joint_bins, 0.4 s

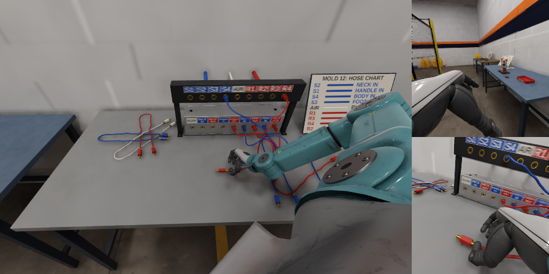R joints 28 83 -79 109 -22 -38 156, 385 -441 857, 37 30 -88, 74 -67 8, 14, tips 17 26 106, 17 68 108, 6 43 74. L joints -36 42 38 134 19 -48 86, 394 476 1064, 68 -21 -70, -52 -82 -25, 72, tips 15 12 123, 16 -106 124, 6 -44 74. Torso joints 386. Base. Head -42 42. Camera 105 -56 1449, 55 -50 -67, -67 -74 0

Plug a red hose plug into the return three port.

154 106 105 124 162 95 101 39 128 128 128 128 128 128 128 128 128 128 128 128 128 128 128 128 191 128 128 128 128 128 128 128 128 128 128 128 128 128 128 128
